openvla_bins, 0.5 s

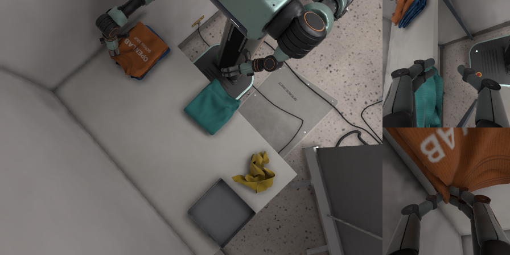R -376 -377 1297, -19 11 98, 35 94 -4, 8, tips 0 -13 144, 12 12 146, -12 12 146. L 178 -278 1314, -74 0 68, 62 -42 67, 43, tips 0 31 146, 12 -30 147, -12 -30 146. Base. Camera 1322, 0 -10 -99

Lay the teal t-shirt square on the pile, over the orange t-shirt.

127 126 126 128 128 128 62 128 128 128 128 128 128 128 129 128 128 128 128 128 128 128 88 128 128 128 128 128 128 128 128 128 128 128 128
